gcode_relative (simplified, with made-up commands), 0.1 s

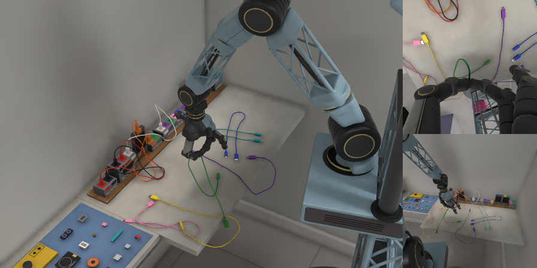R 566 -67 986, -4 -6 -100, -49 -87 7, 0, tips 0 -11 158, 30 95 176, 0 7 161, -30 94 177. Base. Camera 116 1435 2290, 22 -76 -61, -96 -27 -2

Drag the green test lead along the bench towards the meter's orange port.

G91 G1 X10.6 Y-8.5 Z-11.8 A-1.1 B-1.2 C-0.2 S0.0
